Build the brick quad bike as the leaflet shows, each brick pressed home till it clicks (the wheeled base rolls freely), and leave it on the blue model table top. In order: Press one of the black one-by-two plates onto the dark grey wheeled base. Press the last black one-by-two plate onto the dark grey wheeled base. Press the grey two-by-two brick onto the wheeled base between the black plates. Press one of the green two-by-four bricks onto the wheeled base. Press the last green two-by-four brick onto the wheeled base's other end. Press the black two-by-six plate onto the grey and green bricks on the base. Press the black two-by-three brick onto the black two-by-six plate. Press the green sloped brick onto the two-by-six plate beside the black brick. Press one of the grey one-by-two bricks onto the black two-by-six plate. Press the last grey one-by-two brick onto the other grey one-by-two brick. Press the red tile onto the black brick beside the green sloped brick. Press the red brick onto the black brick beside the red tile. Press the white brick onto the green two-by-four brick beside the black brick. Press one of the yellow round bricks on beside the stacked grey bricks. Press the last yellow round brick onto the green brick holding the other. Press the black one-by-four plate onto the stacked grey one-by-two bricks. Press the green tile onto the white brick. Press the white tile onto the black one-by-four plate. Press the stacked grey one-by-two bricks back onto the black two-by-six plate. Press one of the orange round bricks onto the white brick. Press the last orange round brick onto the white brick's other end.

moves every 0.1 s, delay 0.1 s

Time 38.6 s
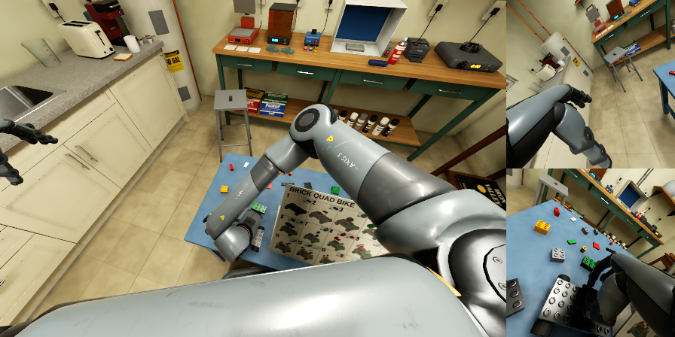C554 R493664298500600500548500588004t517531608i525557609m506545564r486542557e531558317 L369573312500600500513500401096t517513622i529394623m506393625r482393621e380585223 E493555

R500501500
hold
hold
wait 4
R502502501496499500500
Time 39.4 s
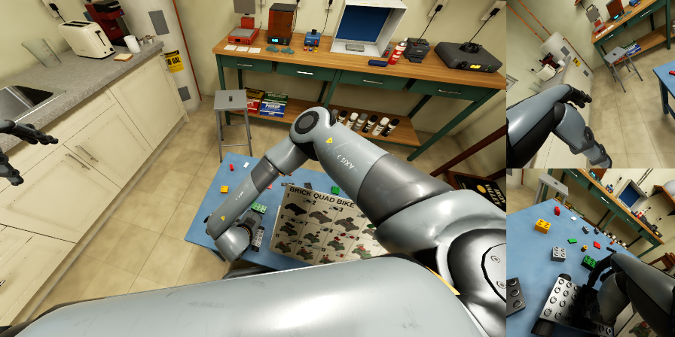C554 R493665298500600500548500588004t517531608i525557609m506545564r486542557e531559317 L369573312500600500513500401096t517513622i529394623m506393625r482393621e380585223 E493555

R503504503493498501500
Rt504510495
R501502501498499500500
R501502500499500500500
